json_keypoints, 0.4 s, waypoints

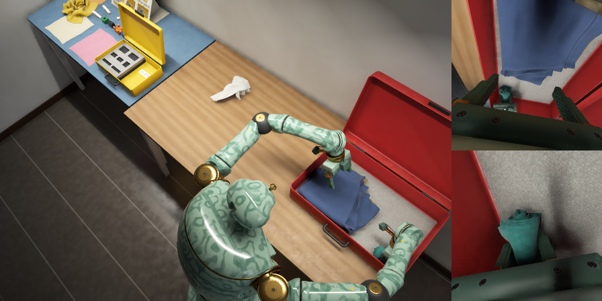R 604 -318 28, -22 -6 -97, 94 25 -23, 33. L 592 10 212, 9 -37 -93, 97 25 0, 99. Base. Camera -18 -389 1533, 17 49 -86, 88 -47 -9
{"right": {"points": [630.6, -310.3, 144.6, 579.1, -324.4, 33.9, 629.3, -311.3, 21.7]}, "left": {"points": [581.1, 53.5, 322.8, 649.4, 24.5, 211.4, 534.7, -5.4, 212.0]}, "base": [0.0, 0.0, 0.000]}

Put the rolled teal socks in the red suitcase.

{"right": {"points": [632.2, -309.7, 146.4, 575.0, -325.2, 36.5, 639.7, -308.0, 21.8]}, "left": {"points": [582.0, 54.0, 322.5, 649.9, 24.0, 211.2, 535.0, -5.1, 212.0]}, "base": [-0.1, -0.1, -0.001]}
